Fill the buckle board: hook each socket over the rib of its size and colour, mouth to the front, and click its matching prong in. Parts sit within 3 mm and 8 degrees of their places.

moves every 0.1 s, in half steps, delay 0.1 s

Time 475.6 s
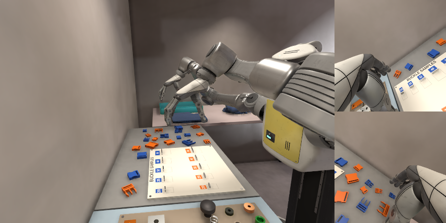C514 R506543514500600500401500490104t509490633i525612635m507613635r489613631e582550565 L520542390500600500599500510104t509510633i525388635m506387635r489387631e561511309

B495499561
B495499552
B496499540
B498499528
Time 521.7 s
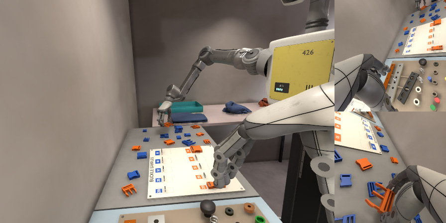C514 R498586525499600500442500419051t513517634i526585635m507585635r488546560e575479559 L537538296500600500575500433104t509510633i525388635m506387635r489387631e641484265

R544498452501422498500t504546484
R544500452499422498500t504546484
R544500452499422498500t504546484
R543500454501422498500t504546484
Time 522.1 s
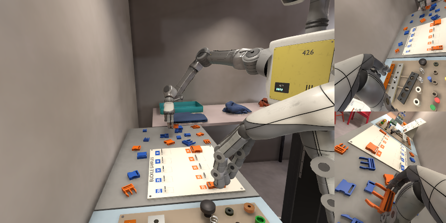C514 R507586515499600500495500400051t513517634i526585635m507585635r488546560e569481556 L537539296500600500574500433104t509510633i525388635m506387635r489387631e641484265

R544498452501422498500t504546484
R544498452501422498500t504546484
R544498452501422498500t504546484e451508466
R544498452501424498500t504546484e450510464
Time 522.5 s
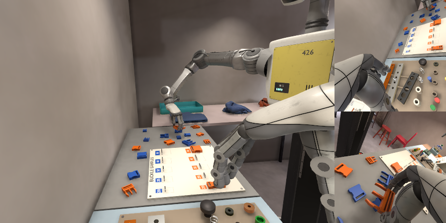C514 R516586505499600500550501414051t513517634i526585635m507585635r488546560e562484552 L537539296500600500574500433104t509510633i525388635m506387635r489387631e641484265

R544498452501424498500t504546484e450514462
R544500452501422498500t504546484e451514460
R542500451501422498500t504546484e451510458
R542500449500422500500t504546484e450510454
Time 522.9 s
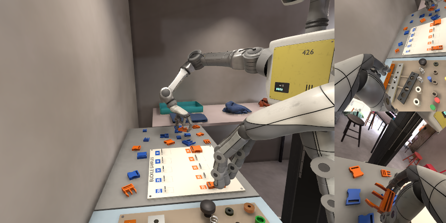C514 R525586495499600499589500454051t513517634i526585635m507585635r488546560e553485546 L537539296500600500574500433104t509510633i525388635m506387635r489387631e641484265

R544498452502422501500t504546484i497474494e451508452
R544498452502422499500t504546484e447506444
R544498452501422498500t504546484
R544500452500422500500t504546484m500476493
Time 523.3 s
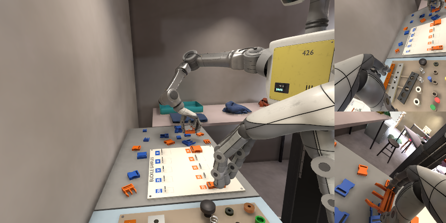C514 R534586484499600500599501510051t513517634i526585635m507585635r488546560e543486536 L537538296500600500575500433104t509510633i525388635m506387635r489387631e641484265

R542500451500424500500t504546484
R544498452502424501500t504546484
R544498452502424501500t504546484
R543502454501424498500t504546484e452512407
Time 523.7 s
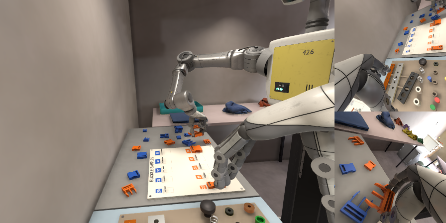C514 R543586474500600499578501563051t513517634i526584635m508585635r488546560e533488523 L537539296500600500574500433104t509510633i525388635m506387635r489387631e641484265

R543508454501424498500t504546484
R543516454500424500500t504546484
R540524457500430500500t504546484
R537528462500438500500t504546484
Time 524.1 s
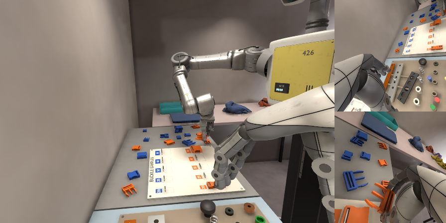C514 R552589464500600499531500595051t513517634i526584635m508585635r488546560e523492502 L537539295500600500574500433104t509510633i525388635m506387635r489387631e641484265

R528526472500454500500t504546484
R516520486500474500500t504546484
R507512496500488500500t504546484
R504504501t504546484
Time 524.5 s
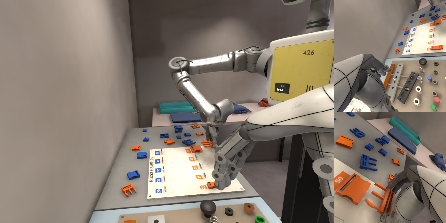C514 R558594457500600500496500600051t513517634i526584635m508585635r488546560e520499486 L537539295500600500574500433104t509510633i525388635m506387635r489387631e641484265

Rt504546484
Rt504546484
Rt504546484
Rt504546484
R501500502t504546484i497475494
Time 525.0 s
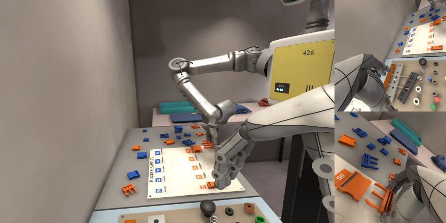C514 R558595457500600500494500600051t513517634i526584635m508585635r488546560e520500485 L537539295500600500575500433104t509510633i525388635m506387635r489387631e641484265

R501500504t504546484
R500500506t504546484
R501500504t504546484
Rt504546484
Rt504546484
R499500502t504546484
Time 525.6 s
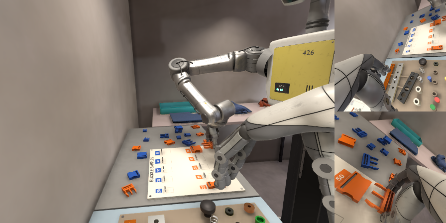C514 R558595457500600500494500600051t513517634i526584635m508585635r488546560e520500486 L537539295500600500574500433104t509510633i525388635m506387635r489387631e641484265

R499508502t504546484
R499518502498500499500t505546484
R499520502t505546484
R498514501t505546484
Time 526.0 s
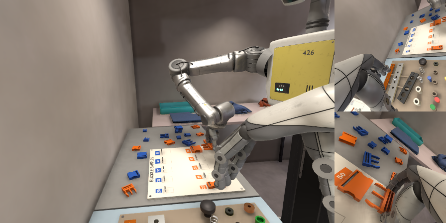C514 R558598457501600499494501600051t513517634i526584635m508585635r488546560e520501486 L537539295500600500574500433104t509510633i525388635m506387635r489387631e641484265

R493508502t505546484
R487502501t505546484
R477500500t505546484
R467500499t505546484
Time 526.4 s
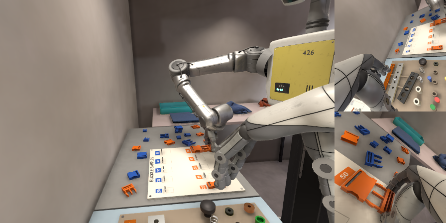C514 R556599457501600499494501600051t513517634i526584635m508585635r488546560e520502486 L537539295500600500574500433104t509510633i525388635m506387635r489387631e641484265

R463500500t505546484e499478504
R463500498t505546484e498480508
R469500498t505546484e500490506
R475500500t505546484
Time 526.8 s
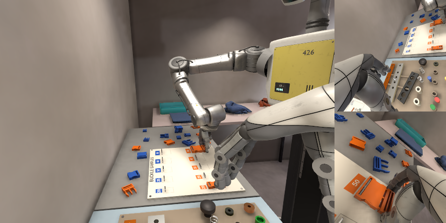C514 R548599456501600499494501600051t513517634i526584635m508585635r488546560e520498488 L537539295500600500574500433104t509510633i525388635m506387635r489387631e641484265

R479502501t505546484
R477502500t505547484
R477502500t505547484m499476493
Rt505547484
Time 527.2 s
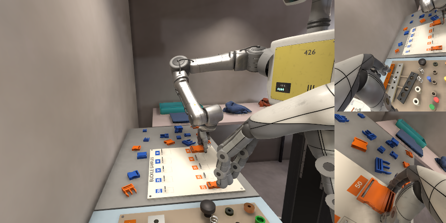C514 R546599456502600500494501600051t513517634i525584635m507584635r488546560e520498489 L538538296500600500574500433104t509510633i525388635m506387635r489387631e641484265

R490502499499502504500t505547484
R502500501t505547484
R510500503t505547484
R512500501t505547484
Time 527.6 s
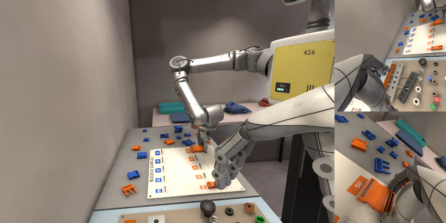C514 R547599456501600499495501600051t513517634i525584635m507584635r488546560e520498489 L537539295500600500574500433104t509510633i525388635m506387635r489387631e640484265

R512500501t505547484
Rt505547484
Rt505547484
Rt505547484
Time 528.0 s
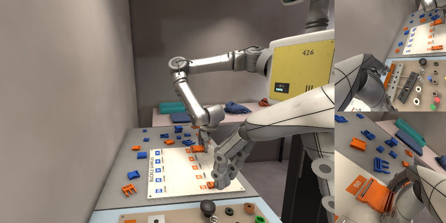C514 R547599456500600499495501600051t513517634i526584635m508585635r488546560e520498488 L537539295500600500575500433104t509510633i525388635m506387635r489387631e641484265

Rt504536490i498481497m499482495
R503500503t501513499i499494500m499494499
R499500502t500499500i500501500m500500501
R499500502m500501500
Ri500501500
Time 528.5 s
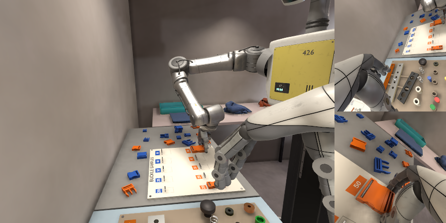C514 R547599456500600499495501600055t513514634i526585636m507585636r488546560e520498488 L538539295500600500574500433104t509510633i525388635m506387635r489387631e641484265

Rt500501500m500501500
R501498502t500498500i500503500m500503500
R501496502t499494499i500507500m500507500r500499503
R501492502t499492499i500509500m500510500r500499506
R501486502t499494500i500508500
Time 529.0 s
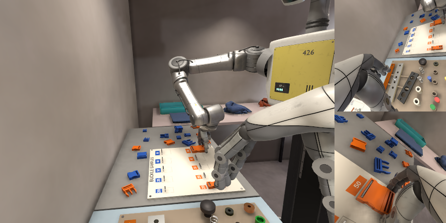C514 R547599456500600499495501600062t512512634i526589636m508590635r488546561e520498489 L537539295500600500574500433104t509510633i525388635m506387635r489387631e641484265

R501482502t500498500i500503500m499503500r501499506
R498474501m499499500r501499505
R490468499t500501500i499498500m500497500r500499504
R464464497500498500500m500498500r500499502
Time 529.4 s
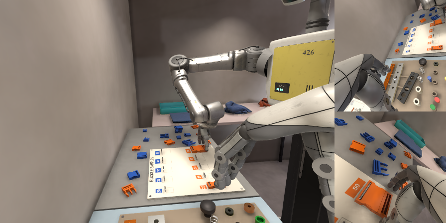C514 R547595456500600499495501600074t511507634i526596636m507596636r489544569e520495490 L537539295500600500574500433104t509510633i525388635m506387635r489387631e641484265

R433466495
R401476490500498500500t500501500i500499500r500500501
R381486487500496500500e501470502
R369492488e500478494
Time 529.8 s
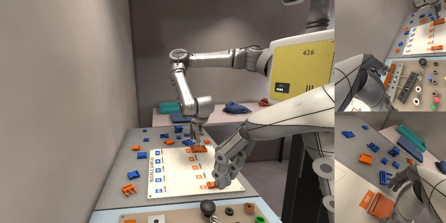C514 R533588455501600499494501600071t511507634i525595636m507594636r489543571e521487493 L537539295500600500575500433104t509510633i525388635m506387635r489387631e641484265

R367498487499496502500
R367500485499496502500
R367504485499494504500
R367512487
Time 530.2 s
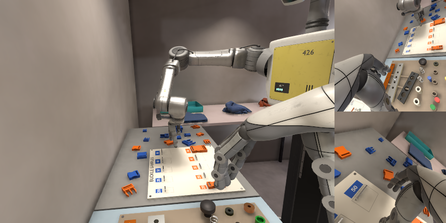C514 R505588452502600500491500600071t512508634i525594636m507594636r489544571e521485491 L537539295500600500575500433104t509510633i525388635m506387635r489387631e641484265

R369518488501496504500
R381524487501496504500
R402526488499496504500
R438522494499496504500
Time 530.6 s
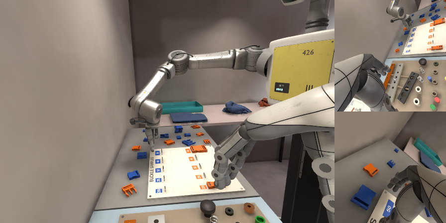C514 R477591449502600500488500599071t512508634i525594636m507594636r489544571e519492481 L537539295500600500575500433104t509510633i525388635m506387635r489387631e641484265

R467516499
R489508501
hold
R502500501
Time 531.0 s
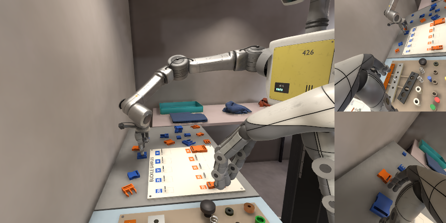C514 R467595448501600500487500599071t512508634i525594636m507594636r489544571e519497476 L537539295500600500574500433104t509510633i525388635m506387635r489387631e641484265

hold
R502502501t500503501i500499500m500498500
R502510501t501506501i500496500m500495500
R501520502t501505500m500495500
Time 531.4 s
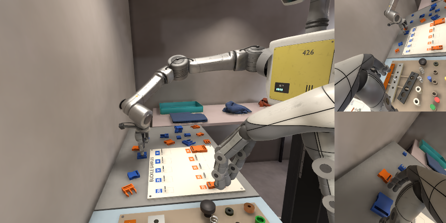C514 R467595447500600500487500599070t512508634i525594636m507594636r489544571e519497476 L537539295500600500574500433104t509510633i525388635m506387635r489387631e641484265

R501522502i500496500m500495500
R503520503t501503500i500496500m500495500
R501514502t501504500i500495500m500495500
R501510502i500495500m500495500
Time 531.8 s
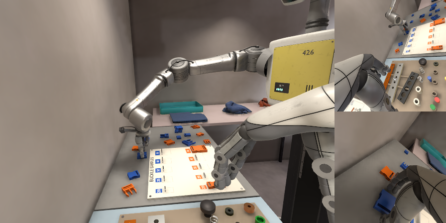C514 R467600447500600500487500599058t513514634i525589636m507587636r489544571e519500474 L537539295500600500574500433104t509510633i525388635m506387635r489387631e641484265

Rt501504500i500495500m500495500
Rt501504500i500495500m500495500
R502500501t501504500i500495500m500495500
Rt500499500i500494500m500494500
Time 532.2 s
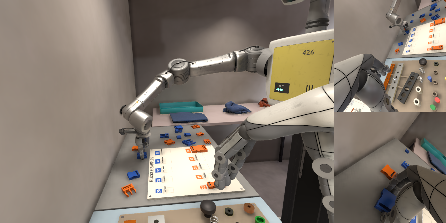C514 R467601447500600500487500599047t513519634i525582636m507581636r489544571e519501474 L537539295500600500574500433104t509510633i525388635m506387635r489387631e641484265

Ri500494500m500500499
Rt500504499i500499499m500499499
Rt501511499i500499499m500498499r500500498
R501498502t501515498i500497499m500495499r500500497
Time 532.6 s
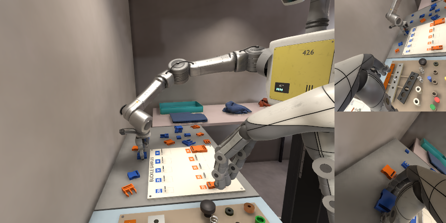C514 R467601447500600500487500599045t513517634i525578636m507579635r489544571e519502474 L537539295500600500574500433104t509510633i525388635m506387635r489387631e641484265

R501490502t501512499m500494499r500500497
R503480503t501511498i499494499m500493498r500500497
R503468503500502500500t501511498r500500497
R506460502500508500500t501511498r500500497
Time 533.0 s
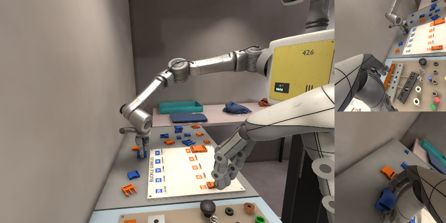C514 R467599447500600500487500599042t514521634i526579635m507579635r489544568e519500474 L537539295500600500574500433104t509510633i525388635m506387635r489387631e641484265

R516456494500524500500t501511498r500501497
R528460487500540500500t501512498r500501497
R540472482500558500500t501512498r500501497
R549484478500570500500t501512498r500501497
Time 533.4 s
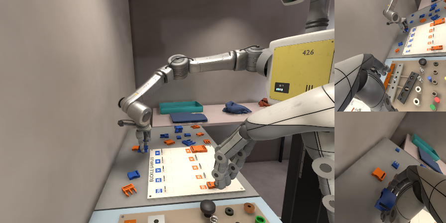C514 R470591446499600500503500600042t514520634i525579635m507578635r489545564e519496475 L537539295500600500574500433104t509510633i525388635m506387635r489387631e641484265

R554492477501578498500t501511498
R556498478499580498500t501511498r500501498
R556502476498580499500t501511498r500501499
R554504477500580500500t501512498
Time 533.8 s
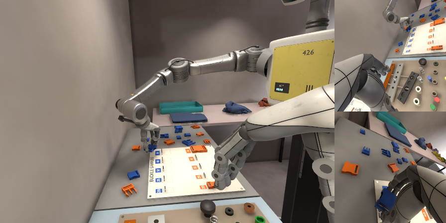C514 R481589440499600500555500583042t514520634i525579635m507578635r489546561e519501473 L537539295500600500574500433104t509510633i525388635m506387635r489387631e641484265

R556510478499580498500t501512499
R556518478499578498500t501512499e507532529
R549522480498570499500t501512498
R540524482498560499500t501512498
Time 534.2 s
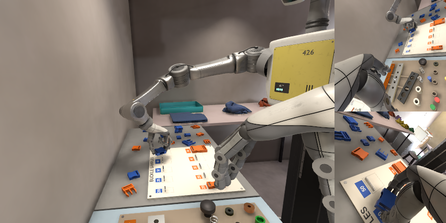C514 R492591435500600501592500539042t514520634i525578635m507578635r489546560e520507479 L537539295500600500574500433104t509510633i525388635m506387635r489387631e641484265

R530520489499542498500t501512498
R518514496499522498500t501511498
R508506500498508499500t501511498
Rt501512498
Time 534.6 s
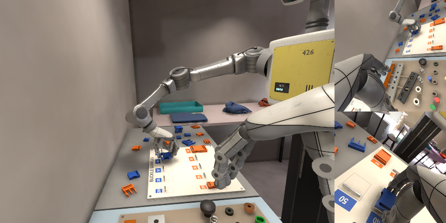C514 R498595431500600501600500509042t514520634i525578635m507578635r489546560e522511484 L537539296500600500575500433104t509510633i525388635m506387635r489387631e641484265

R501500502t501512498
Rt501512498
Rt501512498
R501502502499500504500t501512498
R501506502498500506500t501512498
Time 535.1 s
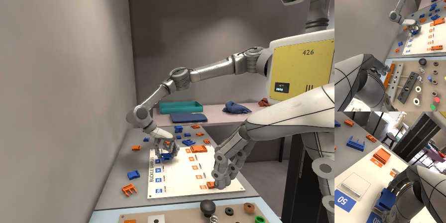C514 R498596431500600500600500508042t514520634i525579635m507578635r489546560e522512485 L537539295500600500574500433104t509510633i525388635m506387635r489387631e641484265

R501508502t501512498
R501508502t501512498
R501510502t501512498
R501510502t501512498
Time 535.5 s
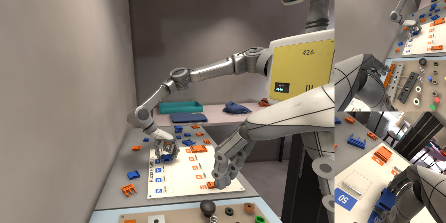C514 R498597431498600500600502508042t514520634i525579635m507578635r489546560e522512485 L537539296500600500574500433104t509510633i525388635m506387635r489387631e641484265

R501506502t501512498
R502500501499500502500t501512498
Rt501511498
Rt501512498
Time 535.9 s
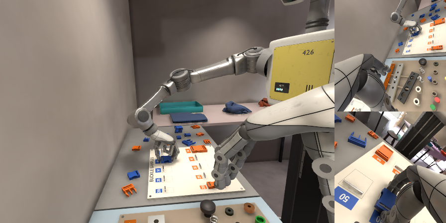C514 R498599432497600500600503508042t514520634i525578635m507578635r489546560e522513485 L537539295500600500574500433104t509510633i525388635m506387635r489387631e641484265

Rt500509499i500496500m500495499
R501498502t500503500i500499500m500498500
Rt500499500i500501500m500501500
R501498502
Rt500499500i500501500m500501500
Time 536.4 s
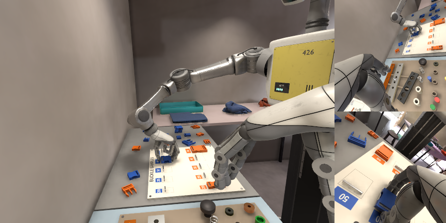C514 R498599431497600500600503508045t513519634i526580635m507580635r489546560e522513485 L537539295500600500574500433104t509510633i525388635m506387635r489387631e641484265

R501496502i500501500m500501500
Rt500497500i500503500m500503500
R501494502t499494500i500507500m500508500r500499503
R501492502t499492500i500510500m500510500r500499506
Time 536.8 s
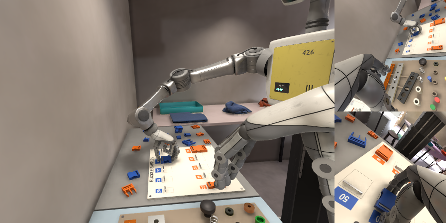C514 R498599431497600500600503508049t513517634i526582635m507582635r489546560e522513485 L537539295500600500574500433104t509510633i525388635m506387635r489387631e641484265

R501486502t499492500i500510500m500510500r500499506
R503482503r500499506
R503474505500504500500i500503500r500499505
R503468513500508500500r500499504
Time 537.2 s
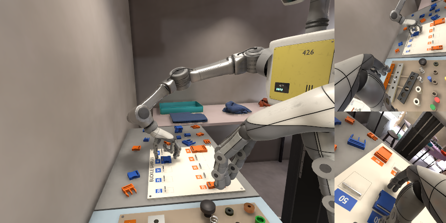C514 R498596432497600500600503507069t512508634i526593635m507593635r489545568e522511486 L537539295500600500574500433104t509510633i525388635m506387635r489387631e641484265

R502466540501522498500r500499502
R502468571499538498500
R501476604498558499500
R500486626498570499500
